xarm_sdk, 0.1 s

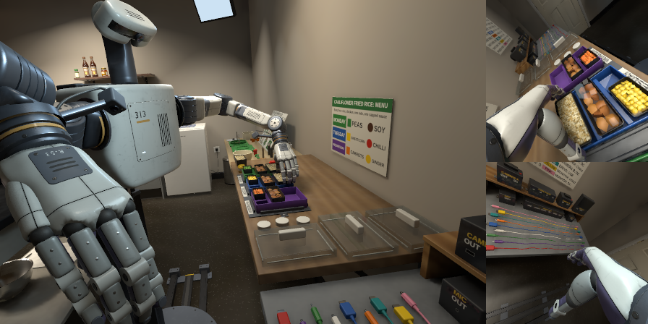R 440 -420 231, 0 0 -100, 98 -18 0, 96, tips 15 -12 123, 21 106 124, 4 106 125, -13 107 122, -28 104 102. L 389 402 50, 1 0 -100, -50 87 -1, 96, tips 15 17 121, 23 -109 121, 4 -108 122, -13 -116 116, -28 -113 96. Base. Camera 655 -561 400, -40 88 -27, 92 40 -7
right.set_servo_cartesian([440.1, -420.3, 230.8, 179.8, -0.2, 79.8])
right.set_gripper_position(850)
right.move_thumb(15.0, -12.0, 123.1)
right.move_index(21.1, 105.6, 124.2)
right.move_middle(4.0, 106.3, 125.3)
right.move_ring(-12.5, 106.7, 121.6)
right.move_little(-28.1, 104.4, 102.2)
left.set_servo_cartesian([388.6, 402.1, 49.7, -179.6, 0.5, -149.9])
left.set_gripper_position(850)
left.move_thumb(15.1, 17.2, 120.6)
left.move_index(22.5, -108.9, 121.0)
left.move_middle(3.6, -108.2, 121.8)
left.move_ring(-12.7, -116.1, 116.2)
left.move_little(-27.9, -112.8, 95.9)
base.move(0.0, 0.0, 0.0)

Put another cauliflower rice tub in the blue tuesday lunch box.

right.set_servo_cartesian([440.0, -420.3, 230.9, 179.8, -0.2, 79.8])
left.set_servo_cartesian([389.0, 401.8, 54.2, -179.8, 0.5, -149.9])
left.move_thumb(15.1, 18.7, 119.3)
left.move_index(22.5, -110.2, 119.7)
left.move_middle(3.6, -109.3, 120.4)
left.move_ring(-12.7, -116.6, 115.6)
left.move_little(-27.9, -113.8, 94.9)
